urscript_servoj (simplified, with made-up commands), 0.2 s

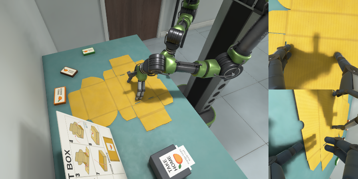R joints -41 -21 122 -3 -98 40, 368 -61 31, 70 0 -72, 72 0 70, 54, tips 0 -36 134, 12 36 135, -12 36 135. L joints -20 3 98 31 -71 100, 534 18 20, 36 3 -93, 0 -100 -4, 120, tips 0 69 145, 12 -67 147, -12 -68 147. Torso joints 614. Base. Camera 771 521 714, -27 -56 -78, -91 41 2
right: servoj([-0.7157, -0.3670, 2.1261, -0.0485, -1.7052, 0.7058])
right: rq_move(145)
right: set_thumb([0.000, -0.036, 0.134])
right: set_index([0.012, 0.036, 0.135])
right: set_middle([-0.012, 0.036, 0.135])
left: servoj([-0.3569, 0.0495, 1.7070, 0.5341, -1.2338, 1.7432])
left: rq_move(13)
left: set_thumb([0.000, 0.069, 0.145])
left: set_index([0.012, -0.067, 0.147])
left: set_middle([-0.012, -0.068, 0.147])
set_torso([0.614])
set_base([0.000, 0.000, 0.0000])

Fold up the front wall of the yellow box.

right: servoj([-0.6807, -0.3411, 2.0894, -0.0448, -1.6931, 0.6714])
left: servoj([-0.3701, 0.0553, 1.6641, 0.4978, -1.2349, 1.7386])
left: rq_move(43)
left: set_thumb([0.000, 0.058, 0.149])
left: set_index([0.012, -0.068, 0.147])
left: set_middle([-0.012, -0.058, 0.149])
set_torso([0.613])
